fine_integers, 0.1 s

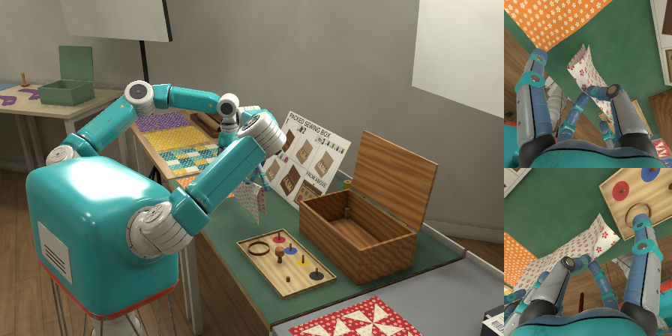R 499 -74 177, 1 2 -100, -100 9 -1, 0, tips 0 -3 123, 80 0 120, 0 10 122, -78 0 121. L 540 71 177, 1 2 -100, 100 -9 0, 0, tips 0 7 121, 75 0 122, 0 -6 119, -75 0 122. Base. Camera -432 -1095 825, 62 67 -40, 73 -69 -3
49859,-7366,17654,-20998,23054,164,0,0,-326,12316,7954,0,11998,0,968,12233,-7774,0,12129,54047,7118,17740,-23139,-21103,-264,0,0,682,12082,7485,0,12199,0,-579,11943,-7542,0,12200,0,0,0

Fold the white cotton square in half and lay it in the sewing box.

47982,-9752,19410,-23215,20846,210,0,0,354,11894,7788,0,12094,0,112,11810,-7874,0,12029,49238,5371,19494,-20893,-23298,-238,0,0,-214,11542,7494,0,12191,0,610,11233,-7506,0,12215,1,0,0
